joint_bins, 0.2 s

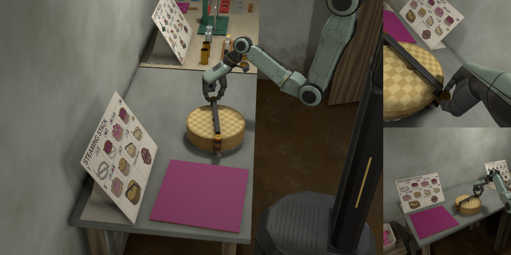R joints 15 2 115 24 -88 -36, 543 -27 101, 0 0 -100, 89 45 0, 11, tips 16 35 148, 21 78 149, 8 53 85, -14 49 76. Torso joints 698. Base. Camera 176 1644 1214, 22 -77 -60, -96 -27 0

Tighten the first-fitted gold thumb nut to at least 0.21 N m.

119 121 136 105 140 165 0 129 128 128 128 128 128 128 128 126 128 128 127 128 128 128 128
